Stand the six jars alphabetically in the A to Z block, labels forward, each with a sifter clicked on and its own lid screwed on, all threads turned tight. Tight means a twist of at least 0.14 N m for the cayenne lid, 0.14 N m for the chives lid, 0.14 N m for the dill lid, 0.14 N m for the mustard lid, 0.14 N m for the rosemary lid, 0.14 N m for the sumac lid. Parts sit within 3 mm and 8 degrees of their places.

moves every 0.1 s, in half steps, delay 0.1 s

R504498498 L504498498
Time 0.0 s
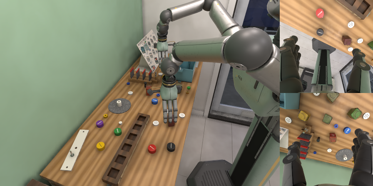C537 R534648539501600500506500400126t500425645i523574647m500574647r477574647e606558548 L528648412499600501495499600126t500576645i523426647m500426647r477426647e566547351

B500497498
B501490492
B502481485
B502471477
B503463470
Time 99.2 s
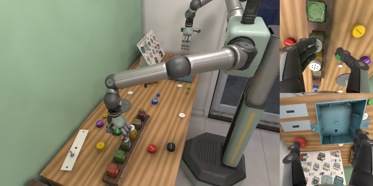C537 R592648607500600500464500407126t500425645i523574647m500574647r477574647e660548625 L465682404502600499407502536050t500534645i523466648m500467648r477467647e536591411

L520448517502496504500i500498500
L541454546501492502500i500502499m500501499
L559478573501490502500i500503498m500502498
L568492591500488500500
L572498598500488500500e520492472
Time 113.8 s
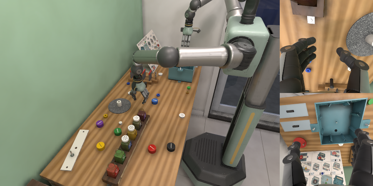C537 R592648607500600500464500407126t500425645i523574647m500574647r477574647e660548625 L491692488501600499406501534049t500534645i523467646m500467647r477466647e531590434

hold
B501500500
B507503500
B518508500
B530513500
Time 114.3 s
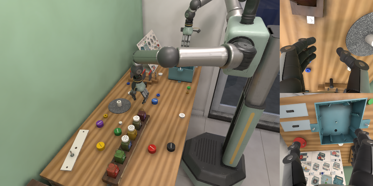C537 R591648607499600500464500407126t500425645i523574647m500574647r477574647e656548625 L490692488500600499406500535049t500534645i523467646m500467647r477466647e527590434

B539517501
B543519501
B542519501
B536516500
B526511500
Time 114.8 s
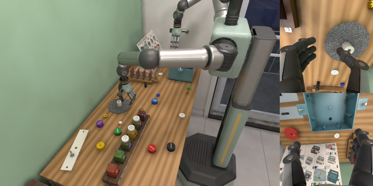C537 R565648606501600500464500407126t500425645i523574647m500574647r477574647e632548624 L464693486501600499406501534049t500534645i523467646m500467647r477466647e503590432

B514506500
hold
hold
hold
hold
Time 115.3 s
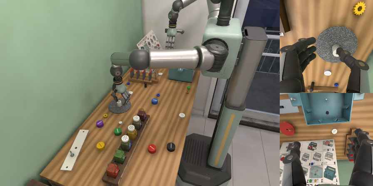C537 R562648606500600500464500407126t500425645i523574647m500574647r477574647e629548624 L460692486500600499406500534049t500534645i523467646m500467647r477466647e500590432

hold
hold
hold
hold
hold
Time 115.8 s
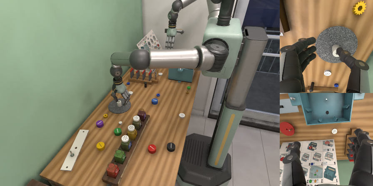C537 R560648606500600500464500407126t500425645i523574647m500574647r477574647e629548624 L460692486501600499406501534049t500534645i523467646m500467647r477466647e499590432

hold
L505500515
L510500538
L518498571
L526498601
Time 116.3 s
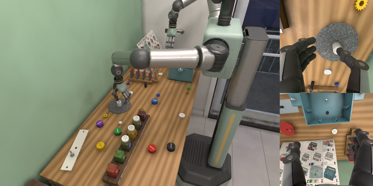C537 R560648606500600500464500407126t500425645i523574647m500574647r477574647e629548624 L461692490501600499406501534049t500534645i523467646m500467647r477466647e499591435

L532498616
L533500620
L533512618503502501500
L528528605
L523538580
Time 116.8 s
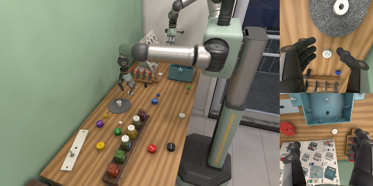C537 R561648606500600500464500407126t500425645i523574647m500574647r477574647e629547624 L469694523501600500406501535049t500534645i523467646m500467647r477466647e501596466

L514536549
L506520521
L504506503
hold
hold
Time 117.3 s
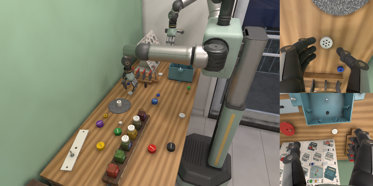C537 R561648606500600500464500407126t500425645i523574647m500574647r477574647e629547624 L471701533501600500406501535049t500534645i523467646m500467647r477466647e504600473

hold
hold
L500498496
L499498494
hold
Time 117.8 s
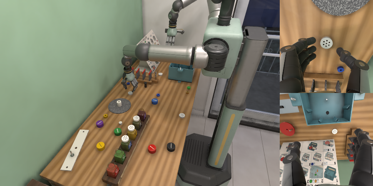C537 R561648606500600500464500407126t500425645i523574647m500574647r477574647e629547624 L471701533500600500406500535049t500534645i523467646m500467647r477466647e504600473

hold
hold
L504516498
L504532498
L504540498
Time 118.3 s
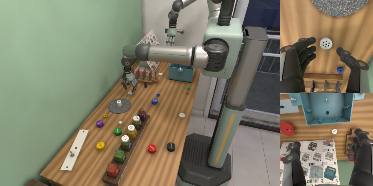C537 R561648606500600500464500407126t500425645i523574647m500574647r477574647e629547624 L471703533501600500406501535049t500534645i523467646m500467647r477466647e504603474

L502536499501500502500
L501522497
L501506497
hold
hold
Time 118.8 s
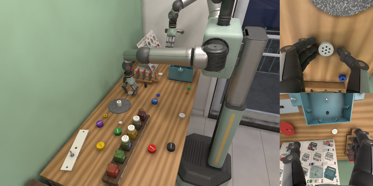C537 R561648606500600500464500407126t500425645i523574647m500574647r477574647e629547624 L471710533500600500406500535049t500534645i523467646m500467647r477467647e505606475

Lt500498500i500501500m500502500r500502500
Lt500495500i500505500m500505500r500506500
Lt500491500i500508500m500508500r500509500
Lt500495500i500510500m500505500r500506500
Lt500495500i500505500m500505500r500506500
Lt500496500i500504500m500504500r500504500
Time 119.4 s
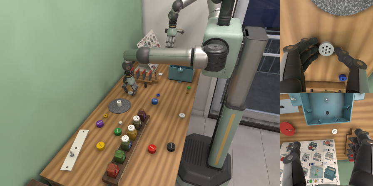C537 R561648606500600500464500407126t500425645i523574647m500574647r477574647e629547624 L471710533500600500406500535037t500528645i523475646m500473647r477474647e505606475

Lt500496499i500499500m500502500r500502499
Lt500496499i500500499m500502499r500502499
L501496497t500495499i500501500m500504499r500502499
L501484497
L502464495
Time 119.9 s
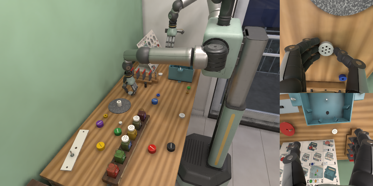C537 R561648606500600500464500407126t500425645i523574647m500574647r477574647e629547624 L471709533500600500406500535035t500526645i523476646m500474647r477477646e505606475

L505434484m500505499e487452479
L511410468r500501500
L518394442
L525392416e487414403
L527406394e494420391
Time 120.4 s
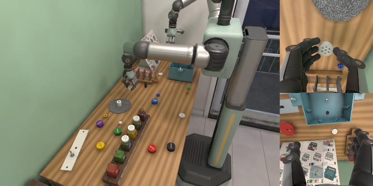C537 R561648606500600500464500407126t500425645i523574647m500574647r477574647e629547624 L474687525499600500406499535034t500525645i523477646m500473647r477479646e500587457

L534430385e504434388
L535462382e511452389
L534486385e515474396
L534496385
L534498385
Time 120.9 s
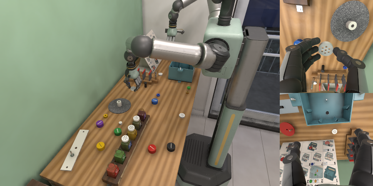C537 R561648606500600500464500407126t500425645i523574647m500574647r477574647e629548624 L482675494499600501406499535034t500525645i523477646m500473647r477479646e503576425

L535500384
L534500389
L533508392
L528516405e541518421
L520524429e530516449
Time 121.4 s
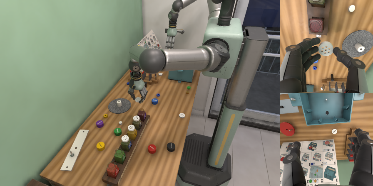C537 R561648606500600500464500407126t500425645i523574647m500574647r477574647e629548624 L490676466499600501406499535034t500525645i523477646m500473647r477479646e512579401

L514528457
L508518480
hold
hold
L503500501
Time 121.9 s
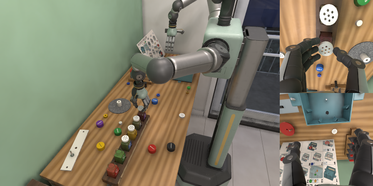C537 R560648606500600500464500407126t500425645i523574647m500574647r477574647e628547624 L493681456500600500406500535034t500525645i523477646m500473647r477479646e517582392

hold
L503502501
L503506501
L503508501
L503508501499500498500
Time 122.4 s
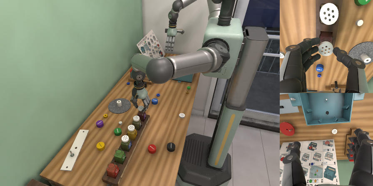C537 R561648606500600500464500407126t500425645i523574647m500574647r477574647e628548624 L493682456500600500406500535034t500525645i523477646m500473647r477479646e516583392

L503508501
L504508500
L504510500
L502510499
L502510499
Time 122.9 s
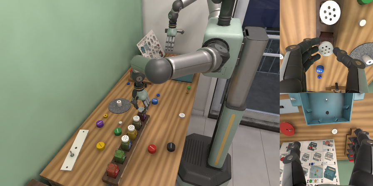C537 R561648606500600500464500407126t500425645i523574647m500574647r477574647e628548624 L494685456501600500406501535034t500525645i523477646m500473647r477479646e515584393

L502508499
L502496499
hold
hold
hold
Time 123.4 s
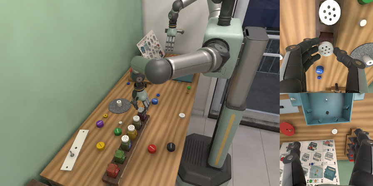C537 R561648606500600500464500407126t500425645i523574647m500574647r477574647e628548624 L494685456501600500406501535034t500525645i523477646m500473647r477479646e515584393

hold
hold
L502500499t500498500m500504499
Lt500499500m500501500
Lt500501500m500499500
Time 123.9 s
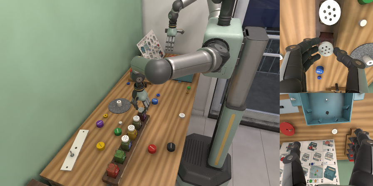C537 R561648606500600500464500407126t500425645i523574647m500574647r477574647e628547624 L494685456501600500406501535034t500526645i523477646m500473647r477479646e515584393

L502500499i500499500r500499500
Lt500501500i500498500m500499500r500498500
L504496498t500502500m500499500
L504488498t500504500i500495500m500496500r500495500
L502482499t500508500i500492500m500493500r500491500
L500480500m500494500r500491500
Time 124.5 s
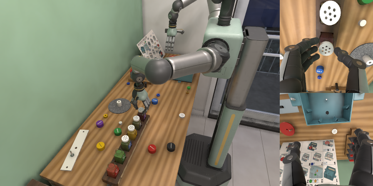C537 R561648606500600500464500407126t500425645i523574647m500574647r477574647e628548624 L494684456501600500406501535043t500530645i523472646m500469647r477474646e516583393

L498480501i500495500m500497500
L487486506m500500499
L474494511m500501500r500498501
L471498513i500499500
L472502512501500502500
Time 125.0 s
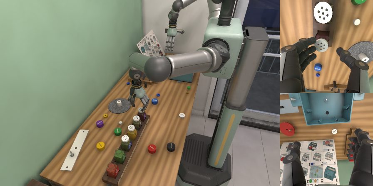C537 R561648606500600500464500407126t500425645i523574647m500574647r477574647e628547624 L489681458501600500406501535050t500534645i523468646m500467647r477467647e514582396

L485506505
L496512500
L502520499
L504524498
L502528499
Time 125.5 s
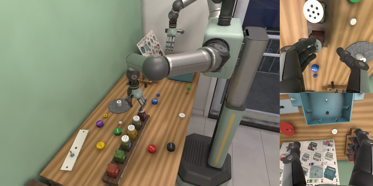C537 R561648606500600500464500407126t500425645i523574647m500574647r477574647e628547624 L487683459501600500406500535049t500534645i523468646m500468646r477468646e513583397

L502530499m500499501
Li500498501
L501530497i500498502m500498502
Lr500498502
Li500498502m500498502
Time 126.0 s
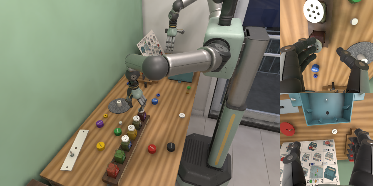C537 R561648606500600500464500407126t500425645i523574647m500574647r477574647e628547624 L487683459503600499407503536049t500534645i523468645m500468645r477468646e512583398

L501526497
L503514496i500497502m500498502
L504494498e507494492
L503468505i500498502m500498502e508482494
L505444520e504472504
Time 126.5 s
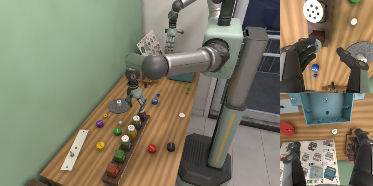C537 R560648606500600500464500407126t500425645i523574647m500574647r477574647e628548624 L486681460502600500406502535051t500534645i523465647m500466647r477466647e513581398

L509448549i500501500m500501500r500501500
L513476574i500502499m500502499r500501499
L510510582
L506534573
L503542546
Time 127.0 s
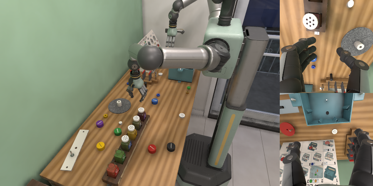C537 R561648606500600500464500407126t500425645i523574647m500574647r477574647e628548623 L488678477500600500406500535050t500534645i523467647m500467647r477467647e506578412

L505536518
L505520502
hold
hold
hold
